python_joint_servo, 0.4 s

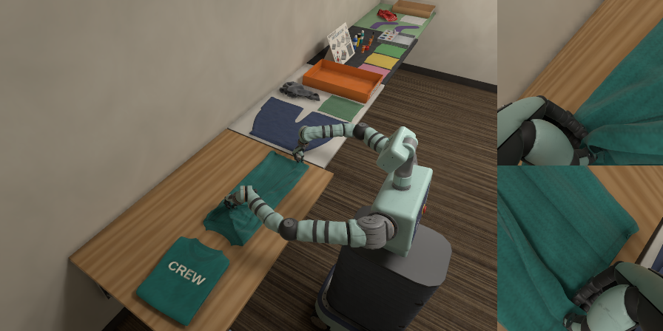R joints 81 54 -71 70 108 -88 59, 606 -259 37, -47 -1 -88, 88 1 -47, 4, tips 13 33 103, 17 49 105, 4 50 105. L joints 79 42 -63 51 76 -58 47, 739 251 34, 2 0 -100, -100 -1 -2, 4, tips 14 -33 103, 18 -49 104, 4 -49 104. Torso joints 190. Base. Camera 75 1070 1302, 41 -60 -68, -83 -56 0
right.servo_j([1.417, 0.949, -1.235, 1.220, 1.883, -1.544, 1.025])
right.gripper.move(0.004)
right.move_thumb(0.013, 0.033, 0.103)
right.move_index(0.017, 0.049, 0.105)
right.move_middle(0.004, 0.050, 0.105)
left.servo_j([1.375, 0.742, -1.093, 0.887, 1.326, -1.011, 0.820])
left.gripper.move(0.004)
left.move_thumb(0.014, -0.033, 0.103)
left.move_index(0.018, -0.049, 0.104)
left.move_middle(0.004, -0.049, 0.104)
torso.move(0.190)
base.move(0.000, 0.000, 0.000)

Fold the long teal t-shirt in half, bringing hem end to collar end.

right.servo_j([1.426, 0.941, -1.219, 1.195, 1.851, -1.512, 1.003])
right.gripper.move(0.037)
right.move_thumb(0.013, 0.014, 0.105)
right.move_index(0.018, 0.065, 0.105)
right.move_middle(0.004, 0.065, 0.105)
left.servo_j([1.375, 0.737, -1.093, 0.878, 1.262, -0.945, 0.825])
left.gripper.move(0.037)
left.move_thumb(0.013, -0.013, 0.104)
left.move_index(0.018, -0.065, 0.105)
left.move_middle(0.004, -0.065, 0.105)
